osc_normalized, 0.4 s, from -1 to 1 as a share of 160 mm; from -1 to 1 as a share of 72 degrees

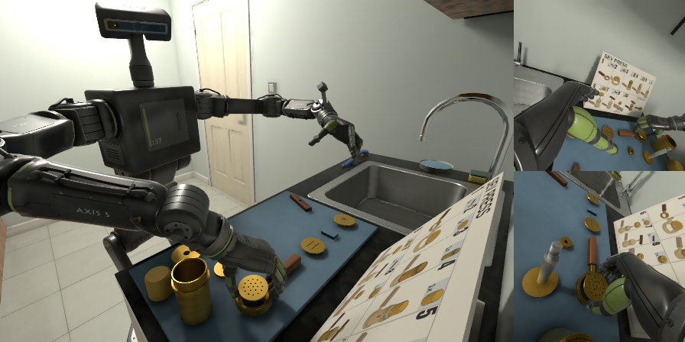R 550 -207 46, 0 -1 -100, 62 79 -1, 55, tips 15 12 125, 21 83 125, 4 82 125, -12 77 122, -27 78 109. L 583 169 235, -7 -90 -43, -100 7 0, 96, tips 15 12 123, 21 -106 124, 4 -106 125, -13 -107 122, -28 -104 102. Base. Camera 743 -488 420, -49 79 -37, 85 52 -3

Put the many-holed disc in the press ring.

[0.000, 0.000, -0.003, 0.000, 0.000, 0.000, -0.23, -0.001, -0.033, 0.001, 0.000, 0.030, 0.001, 0.000, 0.024, 0.001, 0.000, 0.022, 0.000, -0.001, 0.018, 0.000, 0.000, 0.000, 0.000, 0.000, 0.000, 0.000, -1.00, 0.000, 0.000, 0.000, 0.000, 0.000, 0.000, 0.000, 0.000, 0.000, 0.000, 0.000, 0.000, 0.000, 0.000, 0.000, 0.000, 0.000, 0.000]
